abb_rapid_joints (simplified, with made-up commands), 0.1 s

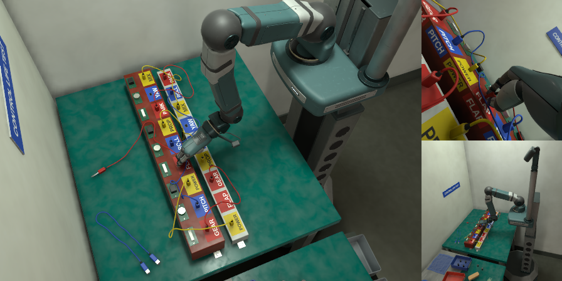R joints -8 64 129 -77 -14, 518 74 86, 46 -8 -88, 85 33 41, 0, tips 10 41 122, 17 61 127, 7 45 63. Torso joints 783. Base. Camera 689 729 1226, -21 -51 -83, -92 38 0
MoveAbsJ [-8.3,64.5,129.3,-76.7,-14.4], v10, fine, tool0;
g_MoveTo 0.0;
Set_thumb [9.8,40.9,122.4];
Set_index [17.0,61.0,127.0];
Set_middle [6.8,45.3,63.1];
Set_torso [782.7];
Set_base [0.0,0.0,0.0];

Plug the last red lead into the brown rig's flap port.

MoveAbsJ [-8.3,65.7,128.3,-76.2,-14.3], v50, fine, tool0;
Set_thumb [17.6,62.0,113.6];
Set_index [20.9,29.8,112.8];
Set_middle [6.3,45.2,63.0];
Set_base [-0.1,0.0,0.0];
